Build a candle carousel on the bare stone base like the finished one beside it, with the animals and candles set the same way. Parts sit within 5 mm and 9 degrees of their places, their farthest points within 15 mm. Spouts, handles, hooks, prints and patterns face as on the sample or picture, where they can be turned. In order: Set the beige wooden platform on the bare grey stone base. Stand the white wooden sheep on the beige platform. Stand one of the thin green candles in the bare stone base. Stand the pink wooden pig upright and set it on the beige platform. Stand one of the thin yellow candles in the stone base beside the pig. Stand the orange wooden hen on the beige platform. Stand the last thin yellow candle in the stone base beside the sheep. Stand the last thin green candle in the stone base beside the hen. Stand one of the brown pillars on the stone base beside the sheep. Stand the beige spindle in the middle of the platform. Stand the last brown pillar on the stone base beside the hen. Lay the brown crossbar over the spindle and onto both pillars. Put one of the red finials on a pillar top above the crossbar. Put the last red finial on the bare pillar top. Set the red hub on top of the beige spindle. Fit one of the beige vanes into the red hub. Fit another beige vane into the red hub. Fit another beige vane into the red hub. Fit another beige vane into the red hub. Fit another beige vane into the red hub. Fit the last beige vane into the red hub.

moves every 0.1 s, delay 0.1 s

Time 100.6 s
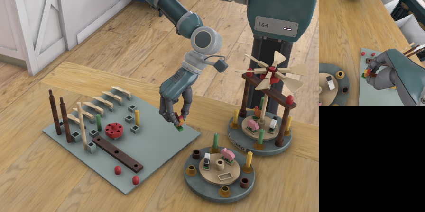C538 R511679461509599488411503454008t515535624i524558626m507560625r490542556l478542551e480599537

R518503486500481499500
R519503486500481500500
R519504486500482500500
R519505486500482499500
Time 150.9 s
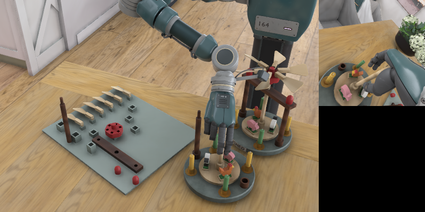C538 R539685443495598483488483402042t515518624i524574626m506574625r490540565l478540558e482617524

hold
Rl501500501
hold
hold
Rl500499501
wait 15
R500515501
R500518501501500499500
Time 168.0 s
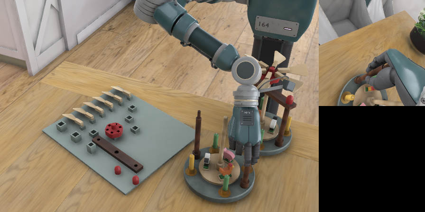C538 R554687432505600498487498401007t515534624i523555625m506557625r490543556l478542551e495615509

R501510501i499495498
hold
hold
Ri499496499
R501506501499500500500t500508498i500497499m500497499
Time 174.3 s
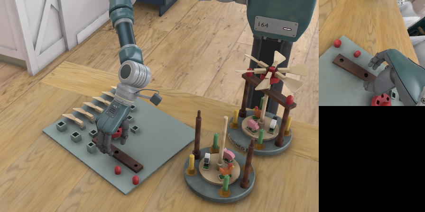C538 R465709466500600501433500426040t515520624i524574625m506574625r490540566l478539560e469625558

R502506499
R502511498t500503500i500498500m500497500
R502513498t500505500i500496500m500495500
R501511500i500496500m500495500
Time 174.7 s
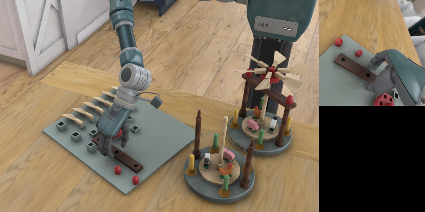C538 R465711466500600501433500426037t515521624i524573625m506573625r490540566l478539560e469626557

R501507501t500504500i500496500m500495500
Rt500503500i500496500m500495500
Rt500503500i500496500m500495500
Rt500504500i500496500m500498500
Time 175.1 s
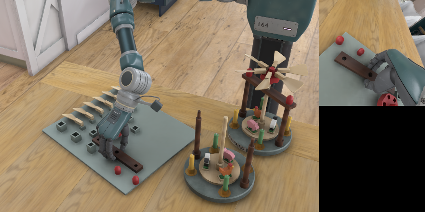C538 R465714466499600501433500426027t515525624i524568625m506567625r490540566l478539560e470627556

Rt500499500i500496500m500501500
Rt500501500i500501500m500499500
R501499501t500507498i499498499m500495498r500500499l501500499
R502490501t501514497i499495499m500493498r500500497l501500497
R503478500t501518495i499492498m499491497
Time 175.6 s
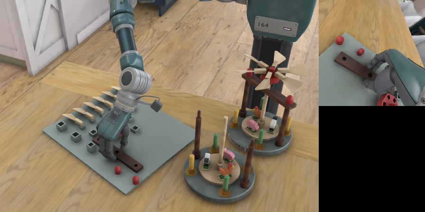C538 R465714466499600501433500426025t515526624i524566625m506566625r490540566l479539560e470627556

R506464499i499492498r500500497l501500497e500482506
R511455498i499491498m499491497r500500497l501501497
R517452497
R523453495r500500497l500500498
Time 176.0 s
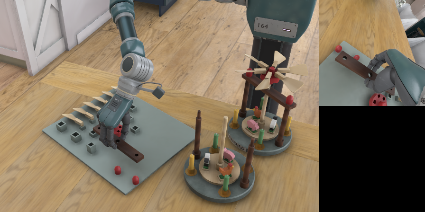C538 R467700465499600500433500426023t515527624i523566625m506565625r490540562l479539556e469621559

R528457494l500500498
R533460492500499500500r500501497l500500498
R537464491
R540467490r500501498l500501498
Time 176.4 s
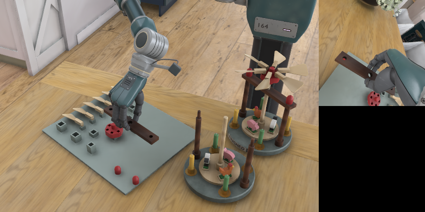C538 R478680462499600500433500426023t515527624i523565626m506565625r490540559l479540553e470614558

R543470489e508479477
R545473489501499500500e510478474
R547477489r499501499l500501499e513480471
R547480488e515483470
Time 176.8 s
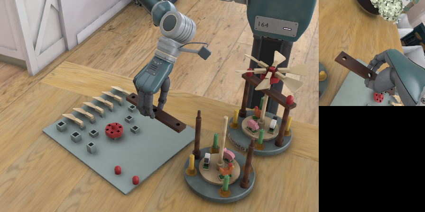C538 R496666457500600500434500425023t515527624i523565626m506565625r490541557l478541551e474606548

R548483488e518482469
R549485488r500502499
R550488488500499500500
R550492487
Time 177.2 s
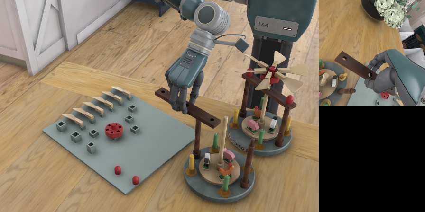C538 R517658451500600501434500425023t515527624i523565626m506565625r490542556l478541551e482599534

R546498489
R539503491
R525508494
R512510498
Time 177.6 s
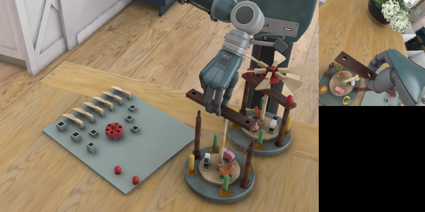C538 R536657446500600501434500424023t515527624i523565626m506565625r490543555l478542551e492596520

R503507500
R501503501499499500500
hold
hold
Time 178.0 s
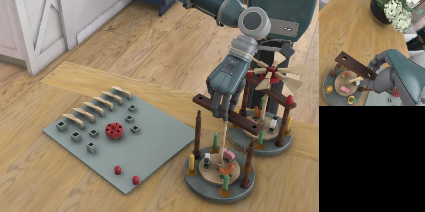C538 R539659445500600500435500424023t515527624i523565626m506565625r490543555l478542551e493597518

R502502500
R502504500499499500500
R501505500498499500500
R501506501
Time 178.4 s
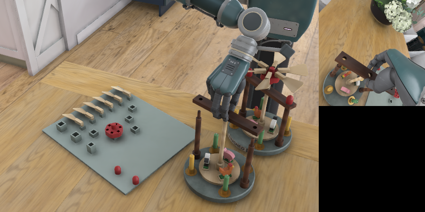C538 R539660445500600500435500424023t515527624i523565626m506565625r490543555l478542551e493597517

R501507500
R502509500t500516496
R502510500
R501510500
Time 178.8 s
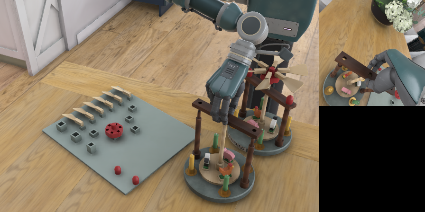C538 R539663445500600498436499423023t515527624i523565625m506565625r490543555l478542551e493599517

R501506500
hold
hold
R501501501500501500500
R501501501500502499500
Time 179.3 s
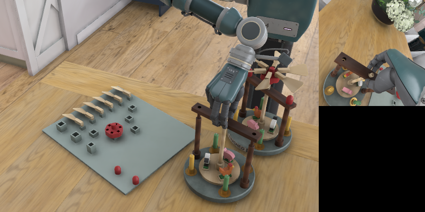C538 R539666445500600498436499423023t514527624i523565625m506565625r490543555l478542551e493600516

hold
hold
R501501501
R501502501500501501500
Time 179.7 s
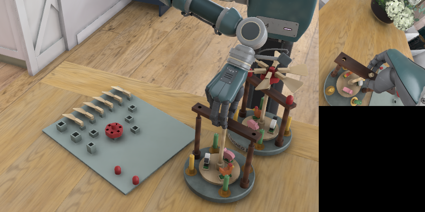C538 R539666445501600499434499425023t514527624i523565625m506565625r490543555l478542551e493600516

R502505501
R502506501
R501505501
hold
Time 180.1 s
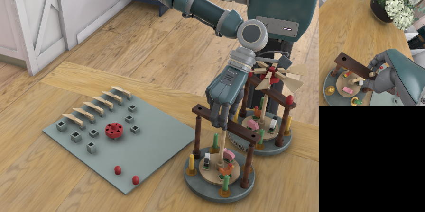C538 R539668445500600499434499425023t514527624i523565625m506565625r490543555l478542551e493601516

hold
hold
R502504500t502519494i499491497m500490496
R502507499
R502509499499500500500t502520494
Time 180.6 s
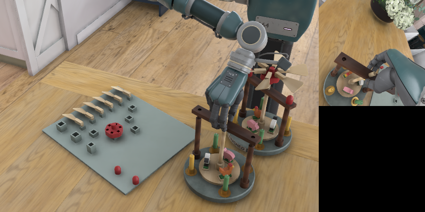C538 R539669445500600499434499425023t514527624i523565625m506565625r490543555l478542551e493601516

R501508500
hold
R501502500
hold
hold
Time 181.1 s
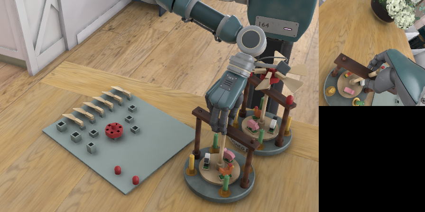C538 R539671445500600498434498425022t515527624i523565625m506565625r490543555l478542551e493603515

R502501501t501515496i499493498m500493498
R502500501t500505499i500498499m500497499
Rt500499500i500501500m500501500
Rt500499500i500501500m500501500
Rt500498500i500502500m500502500
Rt500498500i500502500m500502500
Rt500495500i500505500m500506500r500499501l500499501
Rt500496500r500499502
Rt501498500r500498506l500499504
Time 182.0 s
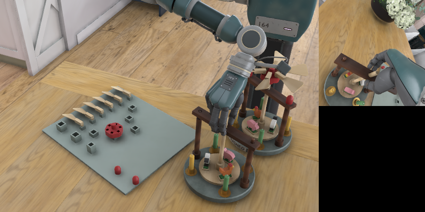C538 R539671445500600498434498425031t514523624i524569625m506569625r490543556l478541551e493603515

Rm500501500r500499504l501499504
R501495500r500499507l501499506
R501486500r500499505
R497483504r500499503l501500504
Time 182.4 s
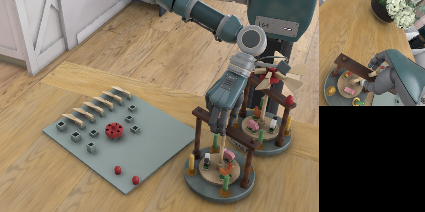C538 R539670445500600498434499425036t515521624i524572625m506573625r490541562l478540556e493602515

R492486510501500501500t500501500i500499500m500499500r500500502
R485491517t500505500i500495500m500495500r500500501l500500501e488490520
R478497523502500500500m500495500
R480503521t500504500i500495500m500495500
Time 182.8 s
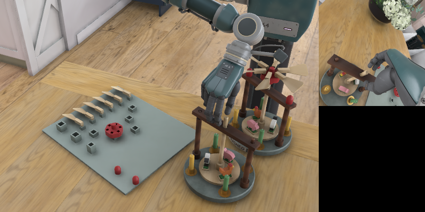C538 R535664448500600498434499425033t515523624i524570625m506571625r490540566l479539559e490599521

R487507514t500504500i500495500m500495500
R495507507501500501500t500504500i500495500m500495500
Rt500504500i500495500m500495500
Rt500504500i500495500m500494500
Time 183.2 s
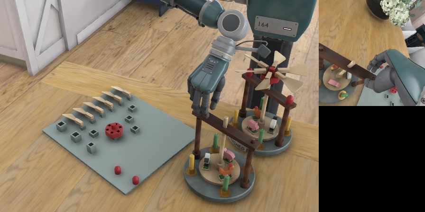C538 R528666455500600500434500425021t515528624i524564625m506564626r490540566l478539559e485600528

Rt500504500i500495500m500494500
Rt500504500i500494500m500494500
Rt499504500i500494500m500494500
Rt499504500i500494500m500494500
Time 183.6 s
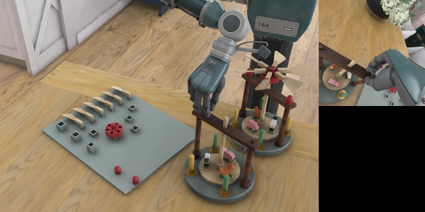C538 R529666455499600501434500425009t516533624i524557626m506557626r490540566l478539559e485600527

Rt500504500i500495500m500495500
Rt500505500
Rt500505500
Rt500505500
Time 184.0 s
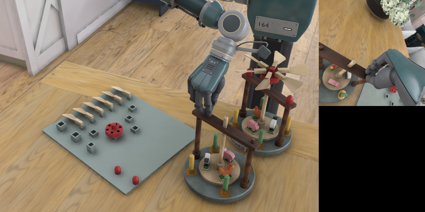C538 R529666455499600501434500425000t515538624i524551626m506551626r490540566l478539559e485600527

Rt500503499i499498499m500498499
Rt501509497i499495498m499496497r500500499l501500499
Rm499495497r500500497l501500497
Rt500504499i500498499m500498499
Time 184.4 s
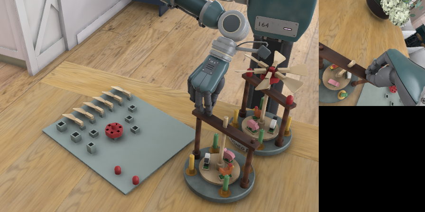C538 R529666455499600501434500425000t515541624i524550625m506550625r490540566l479539559e485600527

R501504500r500500497l500500497
R500508500500500499500r500500497l500500498
R500510500r500501498l500501498
R501510501
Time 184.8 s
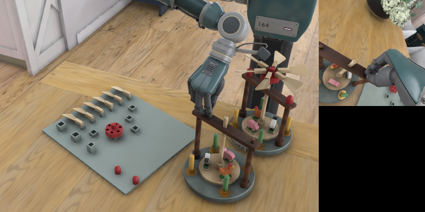C538 R528667455500600501434500425000t515541624i524550625m506549625r490540562l479539556e485600527

R501512501t502514494i498494497m499495497
R501512501t503524489i496489495m499490494r500501499l500500499
R501511501t503527487i496488494m499488493r500501498l500501498
Rr500501497
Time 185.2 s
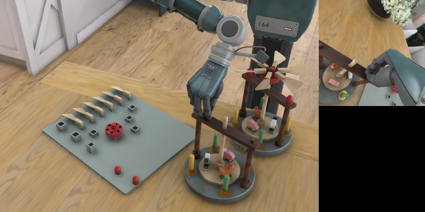C538 R528670455500600500434500425000t515543623i524549625m505549624r490541560l479540554e484602527

Rt504523488l500501498
Ri495490496r499501498
Ri495491496l500500499
R501497502t503515492i497494497m501494496
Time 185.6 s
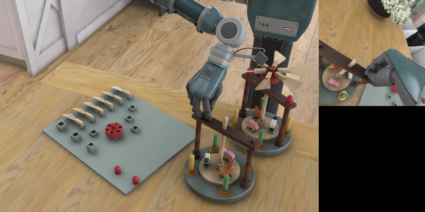C538 R528670455500600500434500425000t515548622i524547624m504547623r490542557l478542552e484602527

R499485502t502499499i501504500m501504500r500500502l501498502
R488475499t501482502i502514501m501516501r500498507l501498506
R472474498500499501500t500477503i501516501m501521502r500499505l500499504
R458483496500498501500i500513500l500499503
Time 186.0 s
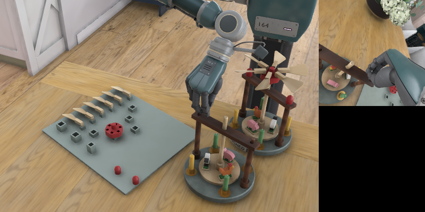C538 R526664455500600501434501425000t516545621i523555625m505552623r490542560l479540554e483600530

R450495495i500507499r500500502l500500502
R448505494500499500500e486509526
R449512494500499500500r500500502l501500502e489509522
R451519494r500500502
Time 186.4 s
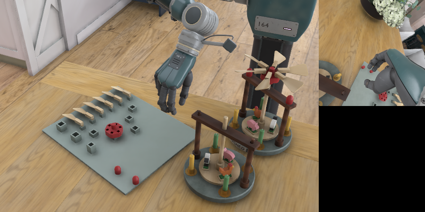C538 R505661453500600501435501424029t515525624i524568625m506569625r490541564l478539558e477602541

R452525495499499501500
R455530495499498501500r500499501l500500501
R459535495
R465541496500499500500
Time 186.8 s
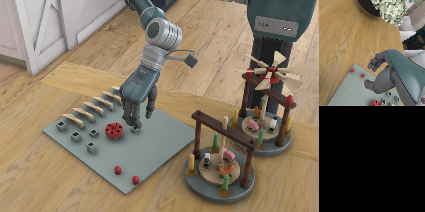C538 R483671450500600501437500422029t515524624i524569625m506569625r490541566l479539559e473609547

R471545497500499500500
R478548497499499501500
R485549498499499501500e501516491
R493543499e501515493
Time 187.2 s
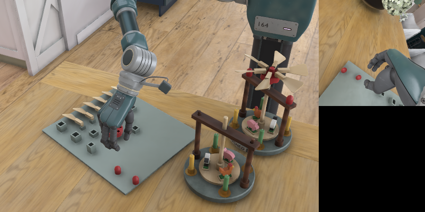C538 R469690449499600501438501421029t515524624i524569625m506569625r490540566l478539560e472618546

R498531500e501513494
R501518500e501505497
R502507501500499500500e500502500
Re500499500
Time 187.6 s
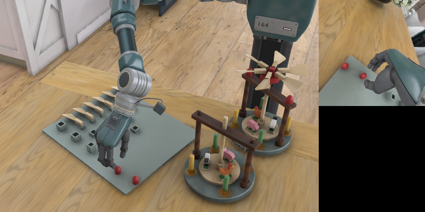C538 R467705449499600501439500421029t515524624i524569625m506569625r490540566l478539560e473623543

hold
hold
R501501500
R501509500
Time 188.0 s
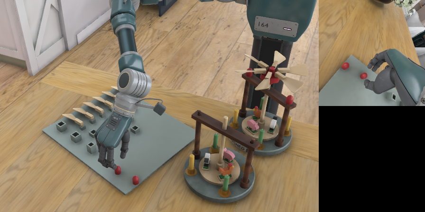C538 R467705449499600501440500420029t515524624i524569625m506569625r490540566l478539560e473623543

R501517499t500503500i500499500m500497500
R502518499499501500500t500505500i500496500m500495500
R502515500t500505500m500495500
R501509501t500505500i500496500m500495500
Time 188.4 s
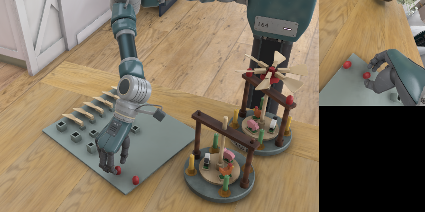C538 R467710448500600501439500421025t515527624i524567625m506566625r490540566l478539560e473626542

Rt500504500i500496500m500495500
Rt500504500i500496500m500495500
Rt500504500i500496500m500495500
Rt500499500i500496501m500500499
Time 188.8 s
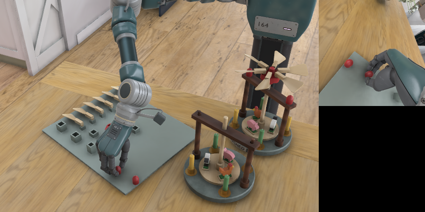C538 R467713448499600500439500421015t515532625i524562625m506561626r490540566l478539560e473627541

Ri500498500m500501499
R501498500t500506498i499499499m500497498l501500499
R502489501t501512497i499498499m500494499r500500497l501500497
R503478501t500508498i499500499m500496499
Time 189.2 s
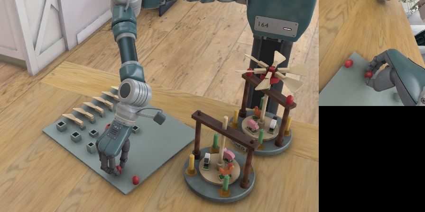C538 R467712448500600500439500421014t515531625i524560625m506560625r490540566l479539560e473627541

R506465502i500498499m500496499r500500497l501500497
R512455503t500507498i500496498m500495498r500500497l500500497
R519451505t500508498
R525453505t500509498i499496499r500500497l500501498
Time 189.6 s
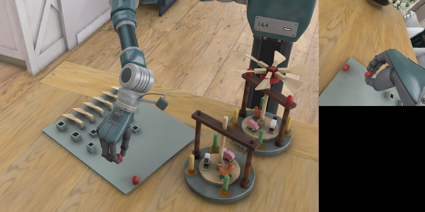C538 R469698449499600500439500421012t516533624i524561625m506559625r490540562l479539556e472621545

R530457506t500510497m500494497r500501497l501501498e501478506
R535461508501499500500t500511497i499496499l501501498
R540465509i499495499r500501498l500501498
R543469509r500501498
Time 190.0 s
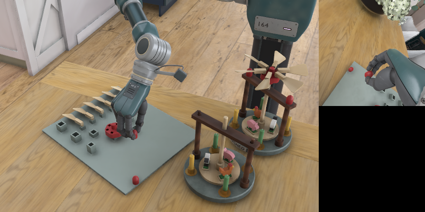C538 R482679451499600500439500421011t516533624i524561625m507559625r490541559l479540553e472612548

R546473509l500501499
R548477510
R550481510m499494498r500501499l500501499
R550486511e511481484
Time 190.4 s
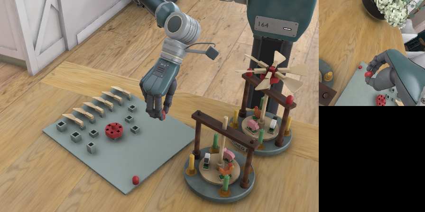C538 R501666455500600500439500420011t516533624i524560625m507559625r490542557l478541551e475606546

R546492510e511484483
R540499508
R526506505
R513509503t500507498i499497499m500495498
